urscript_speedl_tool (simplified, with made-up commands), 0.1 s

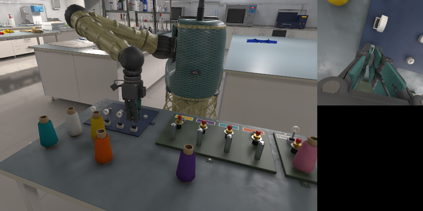R -91 381 696, 0 100 0, 34 0 94, 7. Camera 455, 1 43 90, 100 -3 0

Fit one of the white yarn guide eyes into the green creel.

speedl(in_tool([-0.001, 0.001, -0.032, 0.00, 0.00, 0.00]), a=5)
rq_move(255)
